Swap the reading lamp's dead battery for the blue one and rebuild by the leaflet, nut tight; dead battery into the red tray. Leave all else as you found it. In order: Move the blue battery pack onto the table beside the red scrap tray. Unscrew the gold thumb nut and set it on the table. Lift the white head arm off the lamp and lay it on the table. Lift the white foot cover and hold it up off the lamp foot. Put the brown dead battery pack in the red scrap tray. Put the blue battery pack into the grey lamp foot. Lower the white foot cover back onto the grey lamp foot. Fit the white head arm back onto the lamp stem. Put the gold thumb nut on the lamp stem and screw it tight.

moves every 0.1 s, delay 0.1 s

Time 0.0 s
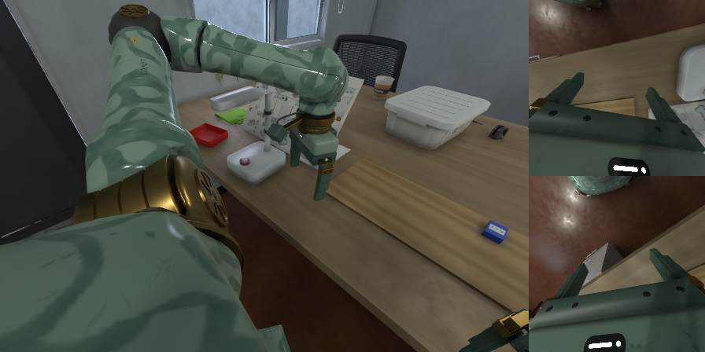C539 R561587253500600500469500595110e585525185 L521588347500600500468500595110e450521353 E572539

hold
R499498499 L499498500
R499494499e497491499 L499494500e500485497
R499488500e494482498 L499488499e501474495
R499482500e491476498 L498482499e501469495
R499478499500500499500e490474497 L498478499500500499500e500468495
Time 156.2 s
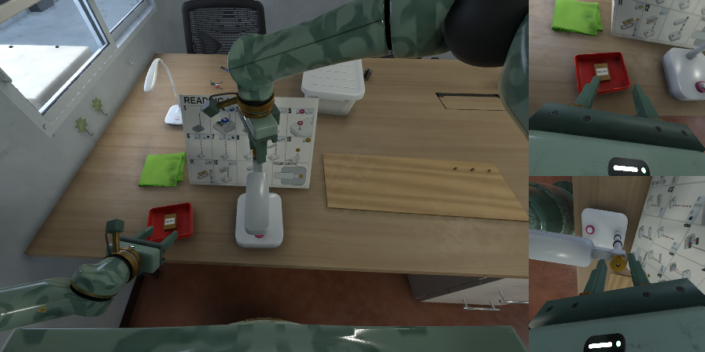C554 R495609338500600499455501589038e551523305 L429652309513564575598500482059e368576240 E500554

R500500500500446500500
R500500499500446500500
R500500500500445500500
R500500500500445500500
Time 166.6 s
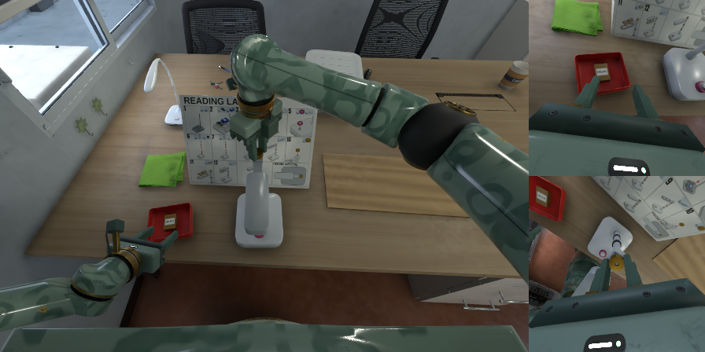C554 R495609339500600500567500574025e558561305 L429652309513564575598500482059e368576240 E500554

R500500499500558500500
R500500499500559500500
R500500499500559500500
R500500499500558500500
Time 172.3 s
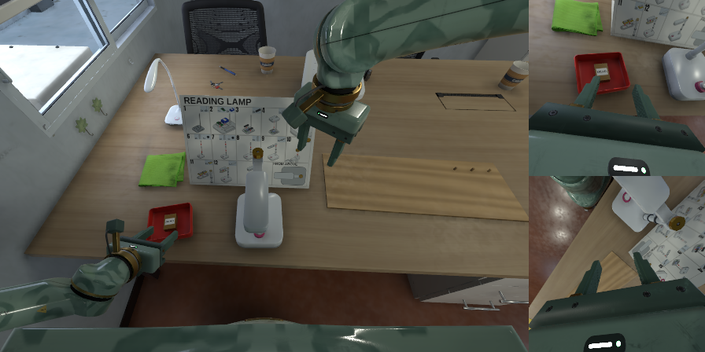C554 R526592323500600501421499561057e589513296 L429652309513564575598500482059e368576241 E500554

R508499496
hold
hold
hold
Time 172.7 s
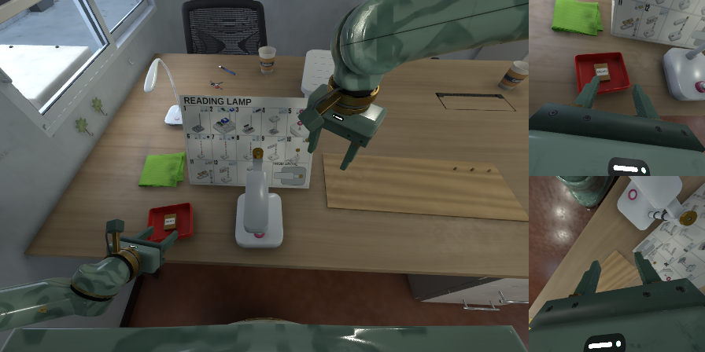C554 R530592321499600500421499561060e593513294 L429652309513564575598500482059e368576240 E500554

hold
hold
hold
hold
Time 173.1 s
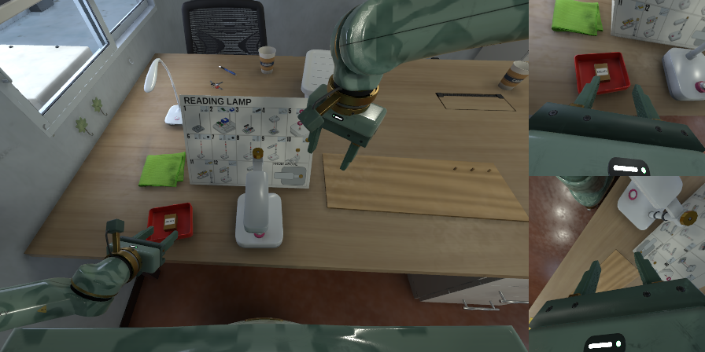C554 R530592321500600500421500561060e593513294 L429652309513564575598500482059e368576240 E500554

hold
hold
hold
hold
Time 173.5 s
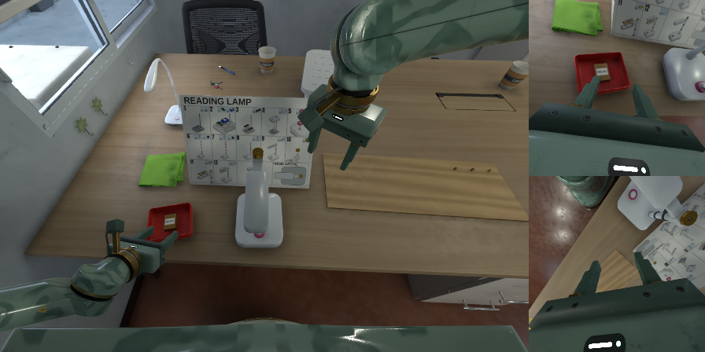C554 R530592321500600500421500561060e593513294 L429652309513564575598500482059e368576240 E500554

done
